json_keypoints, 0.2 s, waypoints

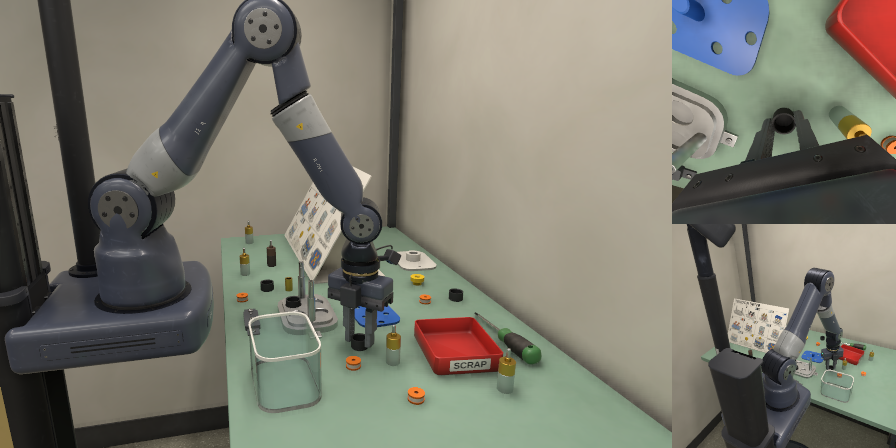R 440 -100 842, 0 0 -100, 70 -71 0, 31. Base. Camera 212 -859 1276, 23 94 -27, 97 -23 0
{"arm": {"points": [439.9, -100.4, 961.7, 422.3, -82.1, 841.7, 458.1, -118.1, 841.7]}, "base": [0.0, 0.0, 0.000]}

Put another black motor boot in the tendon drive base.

{"arm": {"points": [439.6, -98.5, 982.5, 432.8, -91.1, 862.5, 446.9, -105.3, 862.5]}, "base": [0.1, 0.0, 0.000]}
